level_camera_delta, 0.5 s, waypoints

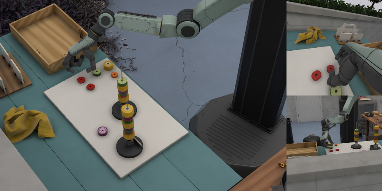R -295 1469 1466, 0 91 -42, -100 0 -1, 31, tips 21 22 131, 22 91 133, 8 52 89, -13 49 80. Camera 2275, -1 74 67, 100 1 0

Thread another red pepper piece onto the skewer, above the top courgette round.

R499542487500500500492t501505498i502491498m500500500r500500500
